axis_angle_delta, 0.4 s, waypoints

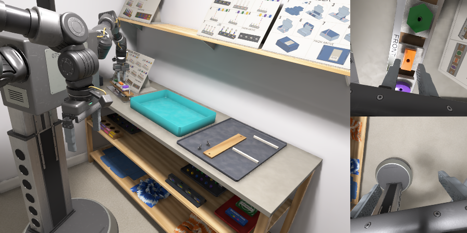R 421 -259 348, 0 0 -100, 13 -99 0, 110. L -158 790 121, 0 0 -100, 54 84 0, 32. Base. Camera 860 -734 733, -31 84 -44, 92 38 9

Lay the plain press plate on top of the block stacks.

right position: 0.0 -0.1 0.0; rotation: 0.99 0.12 0.03 0.1
left position: 8.7 -3.0 2.8; rotation: -0.05 -0.06 -1.00 3.8; gripper: 6.3
base: 0.0 0.0 0.0
